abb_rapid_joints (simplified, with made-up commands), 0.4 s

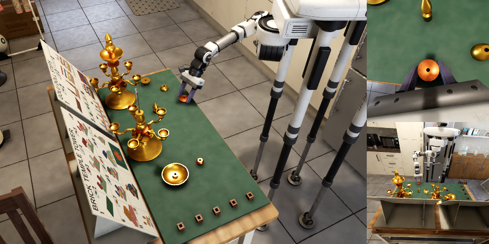R joints 101 80 -111 138 -112 51 -1, 591 -66 33, 40 36 -84, 66 -75 0, 51. Torso joints 671. Base. Camera 577 1128 1058, 1 -71 -71, -100 -1 -1
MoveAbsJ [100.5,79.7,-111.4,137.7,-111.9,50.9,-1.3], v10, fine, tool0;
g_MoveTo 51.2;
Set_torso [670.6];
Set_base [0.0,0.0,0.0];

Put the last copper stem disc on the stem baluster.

MoveAbsJ [93.8,82.4,-100.4,141.7,-108.9,57.0,10.9], v200, fine, tool0;
g_MoveTo 41.2;
Set_base [-0.1,0.2,0.0];
